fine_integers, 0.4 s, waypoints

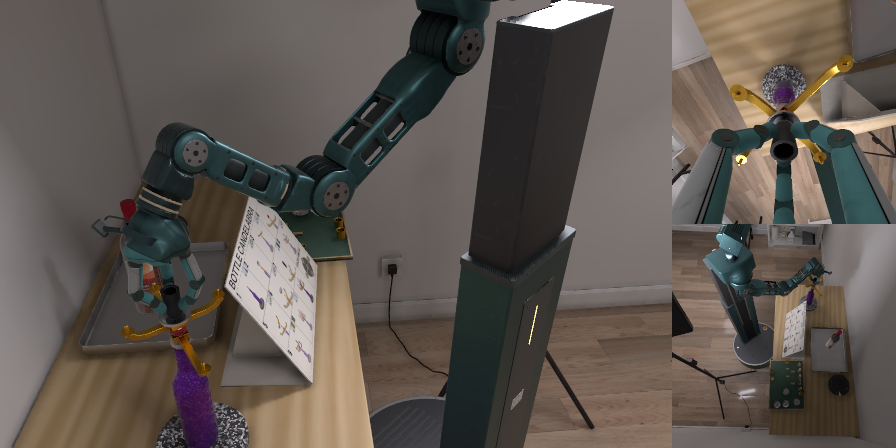R 165 566 350, 0 0 -100, 4 -100 0, 21, tips 0 -18 152, 16 9 152, -18 10 152. Base. Camera -511 856 901, 61 -59 -52, -70 -71 -2
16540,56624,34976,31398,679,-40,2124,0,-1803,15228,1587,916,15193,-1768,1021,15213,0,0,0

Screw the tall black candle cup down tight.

16349,56565,34964,29584,10264,-30,2492,0,-1995,15244,1827,997,15233,-1980,1128,15228,-2,-2,4
